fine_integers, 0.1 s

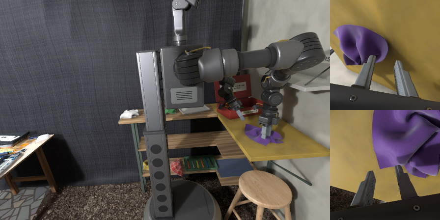R 475 -92 57, 0 0 -100, 81 58 0, 35. L 432 110 66, 43 -43 -79, 26 90 -35, 33. Base. Camera -5 -902 548, -5 93 -36, 100 2 -8
47548,-9243,5664,14333,27933,-6,3537,43205,11042,6638,2297,25698,-5674,3306,0,0,0

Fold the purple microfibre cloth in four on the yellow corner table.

47563,-9237,5349,14340,27930,-2,3537,43252,10852,6421,2294,25699,-5676,3306,19,0,-4
